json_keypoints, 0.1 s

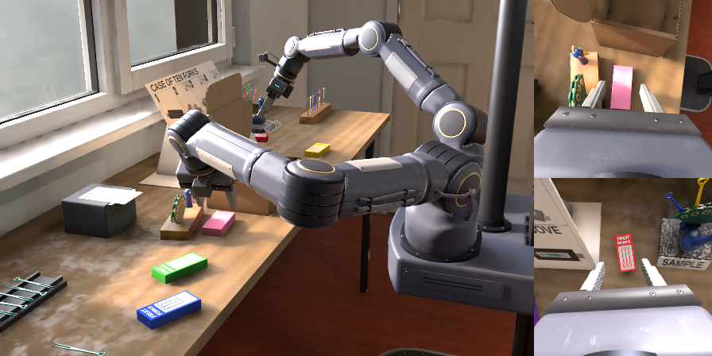R 683 -480 99, 49 8 -87, 16 -99 0, 66. L 522 222 65, 6 -57 -82, -99 -11 0, 63. Base. Camera -42 1397 553, 34 -89 -32, -94 -35 -1
{"right": {"points": [623.6, -490.1, 203.1, 675.5, -438.0, 98.9, 689.7, -523.0, 99.1]}, "left": {"points": [514.1, 290.2, 163.1, 480.5, 217.4, 64.8, 562.5, 226.4, 64.6]}, "base": [0.0, 0.0, 0.000]}

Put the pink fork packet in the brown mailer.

{"right": {"points": [623.8, -490.1, 203.0, 675.6, -437.9, 98.9, 689.8, -522.8, 99.1]}, "left": {"points": [516.0, 270.4, 134.7, 482.3, 197.5, 36.5, 564.4, 206.6, 36.3]}, "base": [0.1, -0.1, 0.001]}
